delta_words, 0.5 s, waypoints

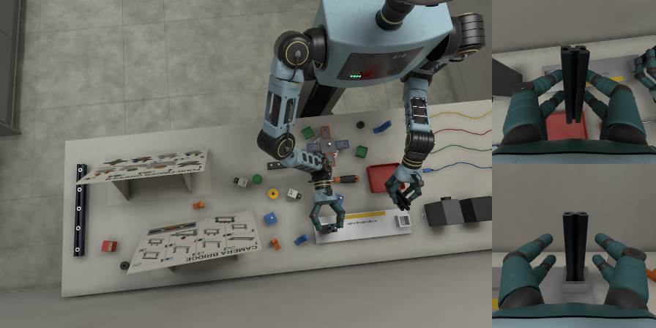R 313 1211 63, 11 -1 -99, -99 -1 -11, 59, tips 19 -38 131, 19 38 131, -19 38 131, -19 -37 131. L 546 1135 155, -4 71 -71, -100 0 4, 23, tips 19 19 130, 19 -20 130, -19 -20 131, -19 19 131. Base. Camera 1315, 1 97 24, 100 -1 0

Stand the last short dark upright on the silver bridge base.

R left 9 up 20 away 46 tipaway 6 cw 1 tipright 26 close 1t500499500i500501500m500501500r500499500 L right 0 close 15t500473488i500544469m500546463r500456470 B500500500
